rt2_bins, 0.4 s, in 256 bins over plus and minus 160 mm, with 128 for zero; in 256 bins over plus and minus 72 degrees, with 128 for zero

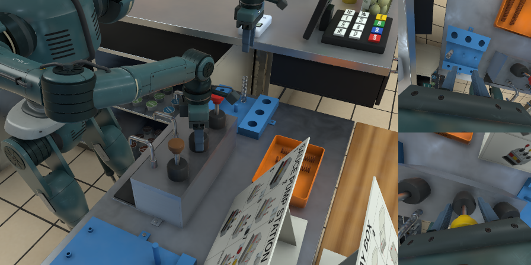R 455 10 957, 1 -1 -100, 49 -87 1, 60. L 450 355 1062, -1 -1 -100, 4 -100 1, 34. Base. Camera 790 -630 1567, -36 69 -63, 89 45 -1

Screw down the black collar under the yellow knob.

0 128 128 128 128 128 114 160 128 128 128 128 128 128 176 128 128 128
